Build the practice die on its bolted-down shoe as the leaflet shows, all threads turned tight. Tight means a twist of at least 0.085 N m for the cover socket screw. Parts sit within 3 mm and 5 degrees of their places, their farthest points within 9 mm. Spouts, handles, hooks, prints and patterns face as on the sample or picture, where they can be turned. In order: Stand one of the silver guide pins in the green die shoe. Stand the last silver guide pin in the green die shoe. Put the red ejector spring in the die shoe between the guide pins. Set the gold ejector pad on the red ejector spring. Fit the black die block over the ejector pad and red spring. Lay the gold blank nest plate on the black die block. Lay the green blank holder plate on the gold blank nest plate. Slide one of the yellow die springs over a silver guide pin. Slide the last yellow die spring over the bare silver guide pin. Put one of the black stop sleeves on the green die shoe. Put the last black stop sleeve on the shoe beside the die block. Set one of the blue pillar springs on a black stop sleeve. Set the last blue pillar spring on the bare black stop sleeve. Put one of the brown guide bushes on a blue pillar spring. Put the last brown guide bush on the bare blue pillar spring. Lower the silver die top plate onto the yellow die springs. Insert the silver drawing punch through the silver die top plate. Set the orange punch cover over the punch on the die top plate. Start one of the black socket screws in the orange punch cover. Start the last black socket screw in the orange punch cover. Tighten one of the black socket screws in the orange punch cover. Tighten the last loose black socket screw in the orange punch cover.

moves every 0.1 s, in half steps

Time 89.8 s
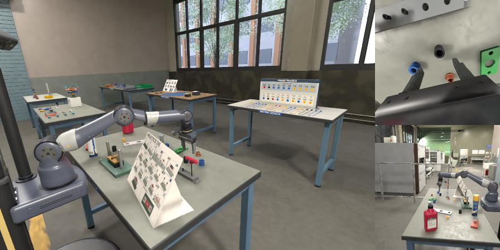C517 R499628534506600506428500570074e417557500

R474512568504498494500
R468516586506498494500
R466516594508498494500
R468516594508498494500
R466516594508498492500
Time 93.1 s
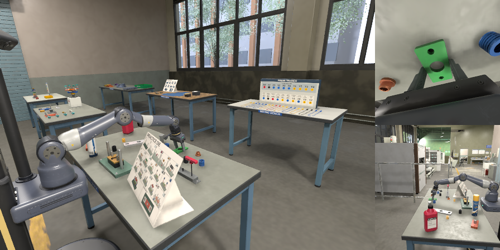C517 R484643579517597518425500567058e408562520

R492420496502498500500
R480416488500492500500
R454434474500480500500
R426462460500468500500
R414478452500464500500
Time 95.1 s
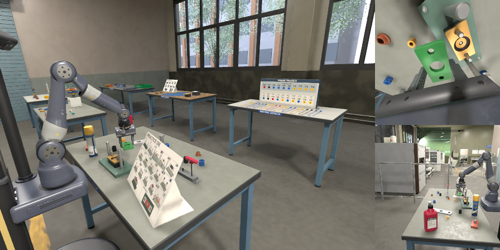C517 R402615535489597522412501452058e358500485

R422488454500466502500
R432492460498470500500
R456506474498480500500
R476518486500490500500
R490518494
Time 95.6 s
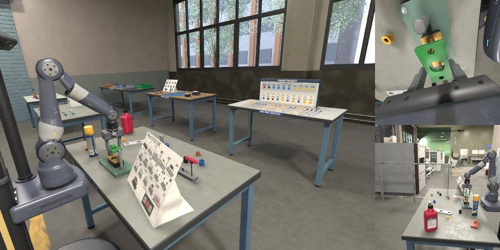C517 R386616527484597518425501433058e350498479

R498508498500498500500
R500502498
hold
hold
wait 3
R502496500
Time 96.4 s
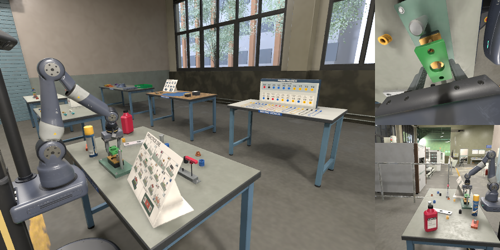C517 R386618527484597518426500433058e351498480

hold
hold
hold
R500510500
R498522502500500502500
R498524502
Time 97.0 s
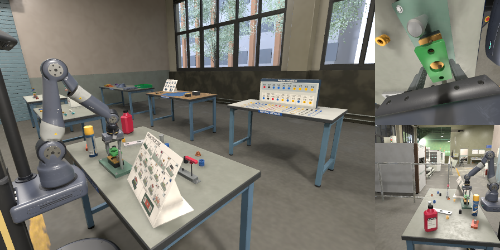C517 R386621527483597518426500433058e353499482

R500522500
R500530498
R500538498
R500530498
R500514498
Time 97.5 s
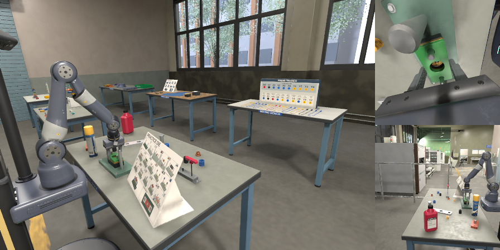C517 R386630527483597518426500433058e360501487

R500502498
hold
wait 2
R500500498498500500510
R500500498498500500508
hold
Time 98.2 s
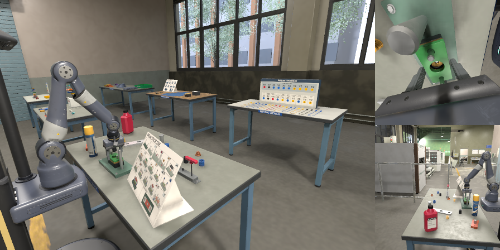C517 R386630527483597518426499433067e360501488

hold
R498496500
R500478500
R502458500
R514444500500502498500
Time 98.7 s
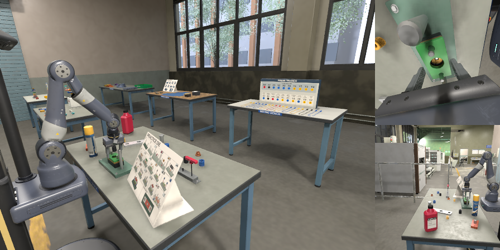C517 R386625527483597517426499433066e357500485

R530442504496500496500
R560464512492500492500
R586496518488500490473
R600512518486500490500
R600514518486500488500
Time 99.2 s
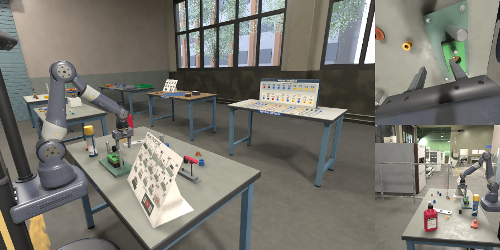C517 R403619531490599509426499433054e361501488

R596518518488500486500
R588526518488502488500
R566540514492502492500
R540548508496500494500
R518540502498500496500
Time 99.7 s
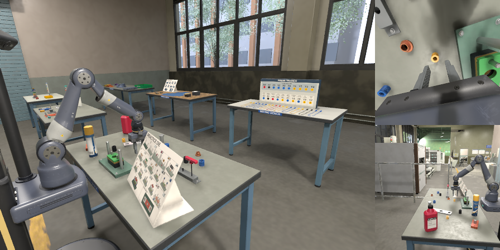C517 R424628535498600500426499433039e375510498

R506530500
R502518498500500498500
R500510498
hold
hold
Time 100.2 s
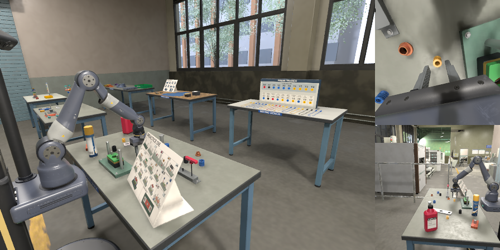C517 R425633535500600500425499433039e378512500

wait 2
R498516500
R498536502500498500500
R498542500
R498538500
R498528498
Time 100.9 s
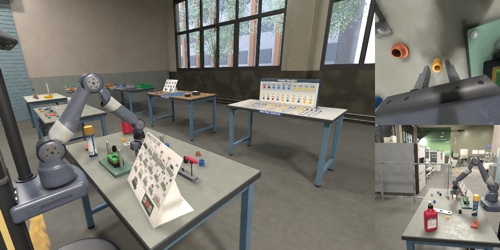C517 R424641535499600500426499433039e382516503

R500514498
R500504498
hold
hold
R500498500500500500477
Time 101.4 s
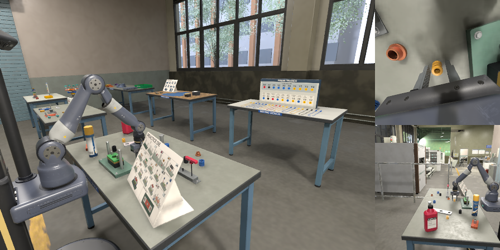C517 R424643535499600500426499433039e383517504

hold
hold
hold
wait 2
R498496498
R498480498
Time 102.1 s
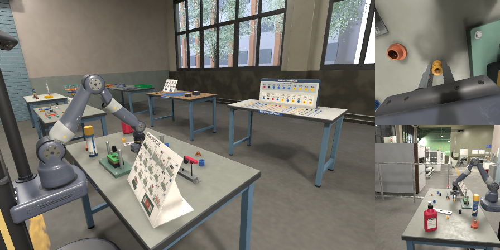C517 R424643535499600500426499433023e383517504

R500458498
R500438498
R494428496
R470430482
R444438468
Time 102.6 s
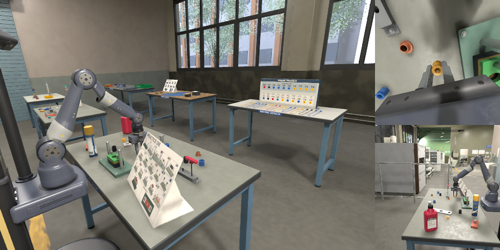C517 R422627534500600500426499433023e374509497

R428446462
R424454458500500500500
R422458456
R424460458
R434468464
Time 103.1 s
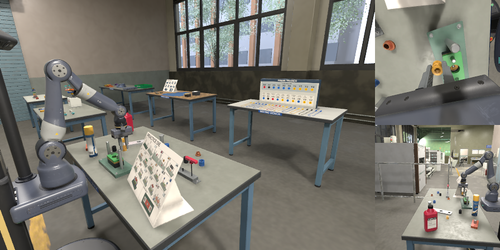C517 R402615523500600500426500433023e353499483

R448480470
R466500480
R482514490
R494516496
R498510498
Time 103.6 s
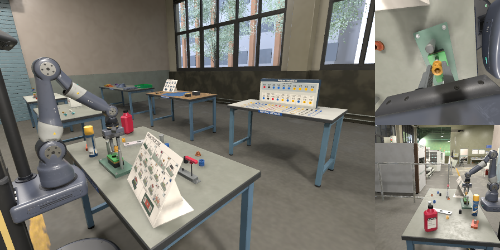C517 R393614519500600500426500433023e347497478

hold
hold
hold
R502516502
R502530502
R502528502
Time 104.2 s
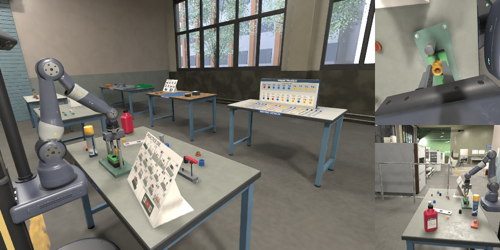C517 R393618519500600500426500433023e350498480

R500520500
R498524498
R500530498
R502526500
R500516500500502500500
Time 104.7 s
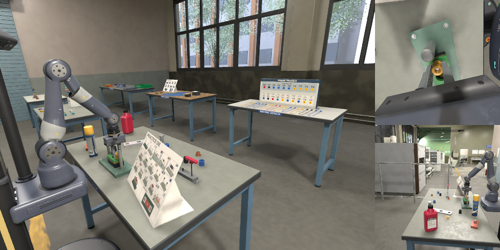C517 R393625519500600500426500433023e355499485

hold
hold
R500502498
R500500498500500500510
hold
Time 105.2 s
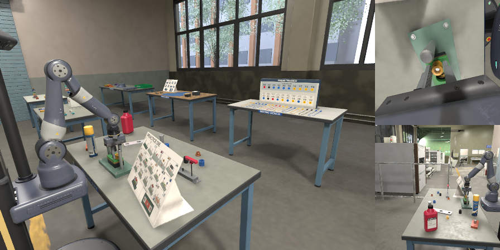C517 R393626519500600500425500433033e355499485

hold
hold
R500496500
R500476500
R498454504
R492454532
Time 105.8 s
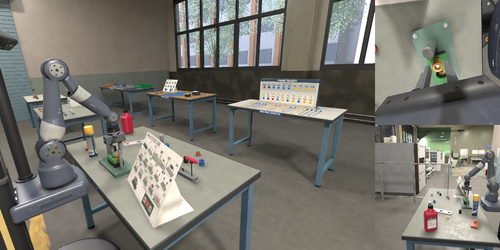C517 R393621519500600500426500433033e352498482

R484468566500500500505
R478490590
R474508600
R474516604
R474516604
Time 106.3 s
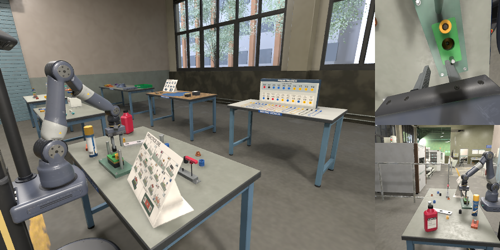C517 R388619543500600499426499433038e353501493

R474516604
R474516604
R476516602
R476516600
R476516602
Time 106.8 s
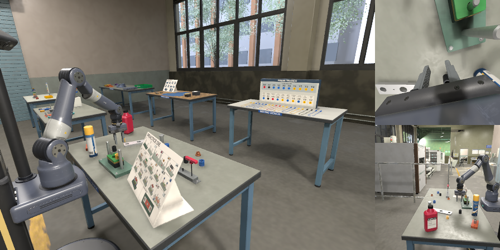C517 R381623571500600499425499433038e355509512

R474514604
R474514602
R474514602
R476514600
R476514602
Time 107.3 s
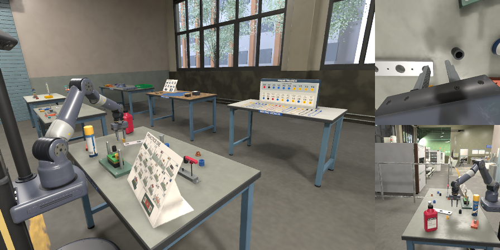C517 R374628600500600499425499433038e354524531

R476514600
R474514600
R476512590
R482510576
R488506556
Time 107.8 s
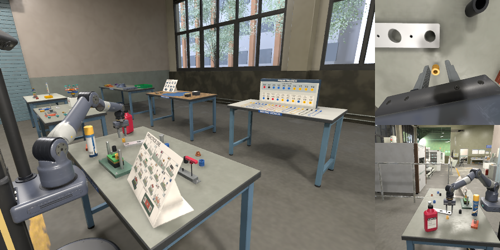C517 R368632625500600499425499433038e352544548

R490504538
R494500522
R496500512
hold
hold
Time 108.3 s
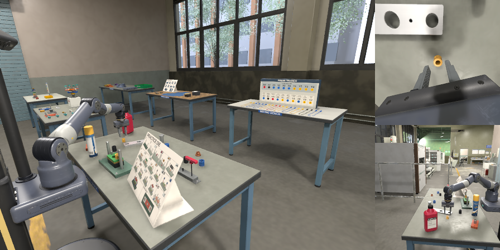C517 R367633632500600499425500433038e352552551

hold
hold
hold
R500496496
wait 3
R500516498
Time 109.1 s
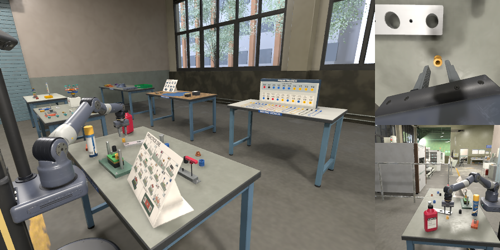C517 R367633632500600500425500433038e352552551

R498534498
R498542496
R500540498
R500528498
R500514498
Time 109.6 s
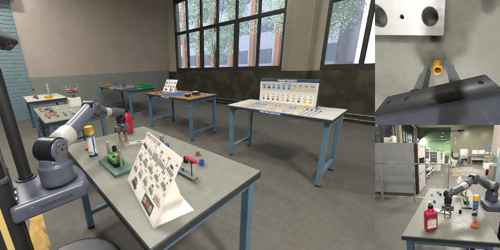C517 R367643632500600499425500433038e352556553

R500504496
hold
R500498498
R500498498500498500477
hold
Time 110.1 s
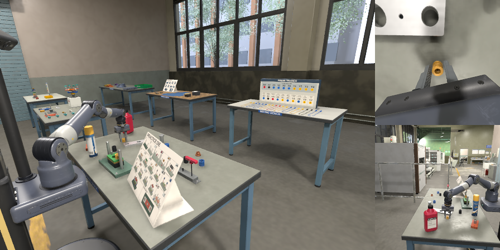C517 R367644632500600499426500433028e352556553

hold
hold
R500494498
R500472498
R500448498
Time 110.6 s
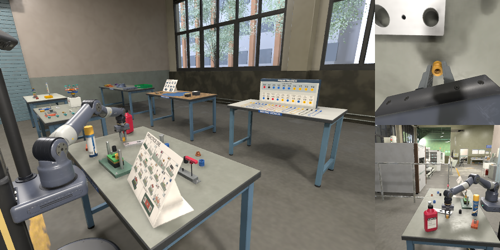C517 R367640632500600499426500433023e352555553

R500426496
R500416488
R504416464
R510426434
R512448412
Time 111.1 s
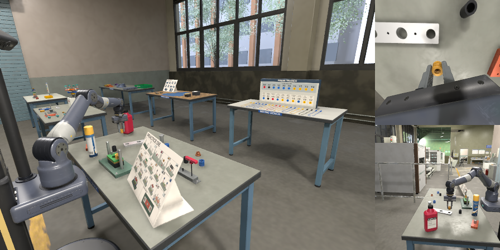C517 R368620622500600500426500433023e352539544

R514468398
R516478392
R516480392
R514480390
R514480390
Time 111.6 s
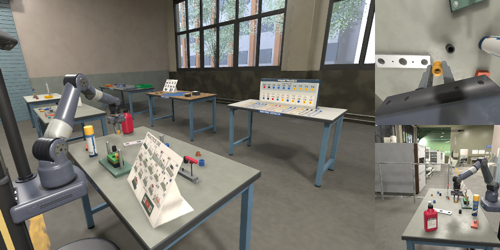C517 R372614593500600500426500433023e352516524

R516480390
R516482390
R516482390
R516480392
R516480394
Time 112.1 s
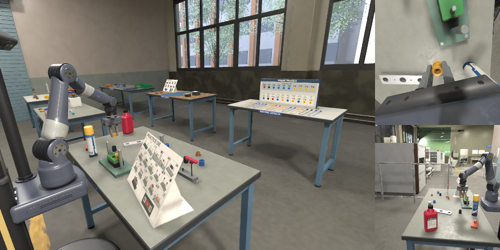C517 R376609564500600500426500433023e350503501

R516480392
R516482394
R516488396
R514510410
R510530432
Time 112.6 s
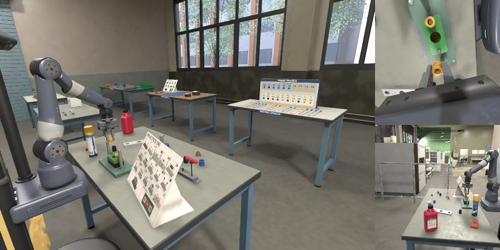C517 R379608538500600500426500433023e344497481

R506538462
R504534484
R502524496
R500512498
R500504500
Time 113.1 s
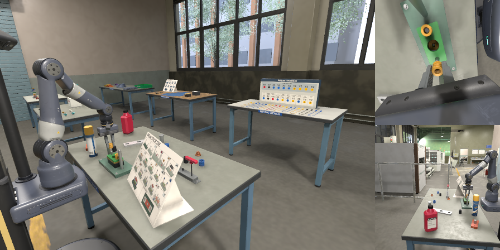C517 R380615534500600499426500433023e346498483

hold
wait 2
R500500498
R500502498
R500514498502502500500
R500528500
